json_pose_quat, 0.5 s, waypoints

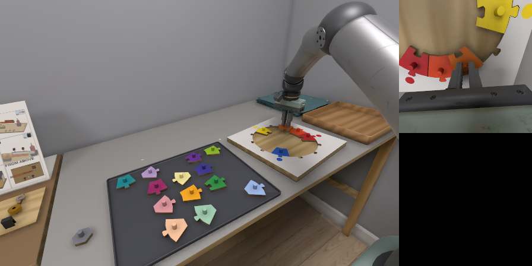R 598 -363 44, 0 0 -100, 99 17 0, 11. Base. Camera 95 323 437, 79 -39 -47, -47 -88 -7
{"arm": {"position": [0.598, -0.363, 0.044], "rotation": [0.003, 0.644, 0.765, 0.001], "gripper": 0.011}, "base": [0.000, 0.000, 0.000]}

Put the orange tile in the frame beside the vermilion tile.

{"arm": {"position": [0.598, -0.364, 0.036], "gripper": 0.000}}
